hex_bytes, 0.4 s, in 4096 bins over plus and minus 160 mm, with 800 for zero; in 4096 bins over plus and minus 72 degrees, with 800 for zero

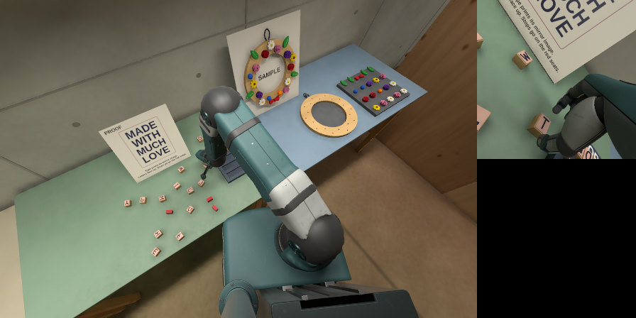R -164 899 473, 7 99 7, -72 0 70, 25, tips 15 19 124, 15 74 125, 6 44 74. Base. Camera 945, 0 87 49, 100 0 0

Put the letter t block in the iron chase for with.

8218018AD7FD7EC7E6D057FF8438008017BC801800800800800800800
